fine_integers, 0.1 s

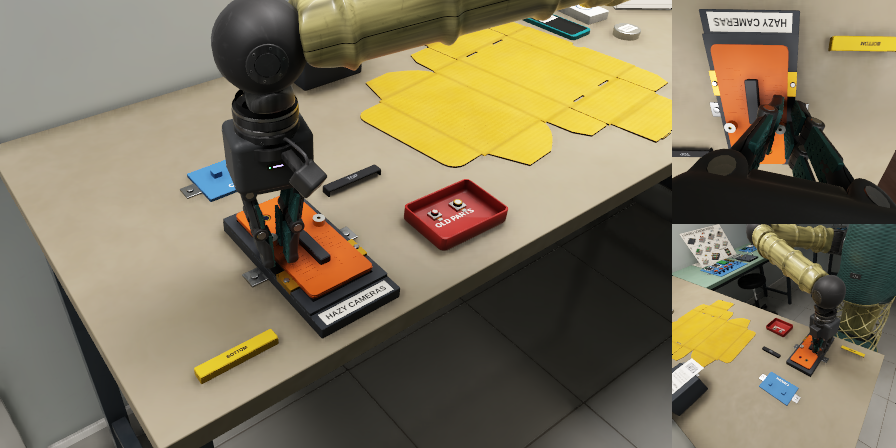R 722 117 49, 0 -1 -100, 15 99 -1, 13. Base. Camera 205 328 536, 67 -37 -64, -48 -88 1
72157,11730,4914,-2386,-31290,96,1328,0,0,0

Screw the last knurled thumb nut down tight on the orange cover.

72383,12350,4892,-8441,-30210,81,896,-1,2,-2
